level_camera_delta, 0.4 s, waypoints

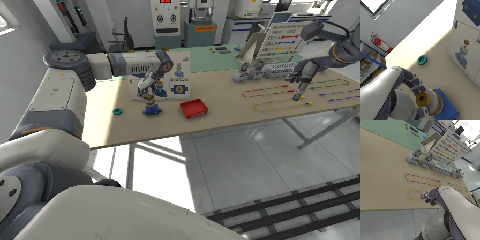R 384 234 353, 0 100 0, 37 0 93, 96, tips 15 -12 123, 21 106 124, 4 106 125, -13 107 122, -28 104 102. L -178 425 554, 0 100 1, 100 0 7, 24, tips 15 -26 124, 23 -66 125, 6 -65 125, -10 -43 56, -22 -42 51. Head 22 49. Camera 1372, 0 75 66, 100 0 0

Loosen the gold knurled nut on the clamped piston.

R500501501500500500500 L499499501499418500506t500504500i500496500m500497500r500500501l500501501
